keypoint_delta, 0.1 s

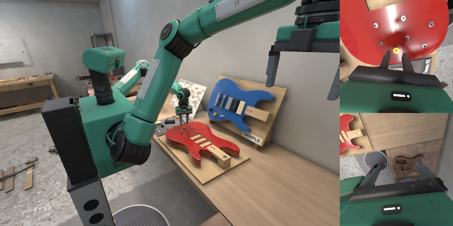R 271 112 346, 0 100 0, 49 0 -87, 110. L 66 545 1022, -1 100 -1, -99 -1 -12, 33. Base. Camera 655, -3 41 91, 100 6 0

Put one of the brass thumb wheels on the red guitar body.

R500500500 L500523500500499500500500500 B500500500
